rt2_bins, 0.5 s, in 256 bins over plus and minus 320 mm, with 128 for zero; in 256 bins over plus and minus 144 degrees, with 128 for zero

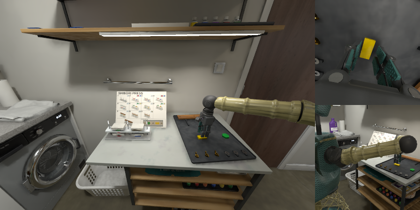R 656 -435 54, 1 0 -100, 99 -10 1, 40. Base. Camera 141 -17 539, 89 -16 -43, -18 -98 0

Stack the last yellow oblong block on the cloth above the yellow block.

0 128 128 118 128 128 128 165 128 128 128
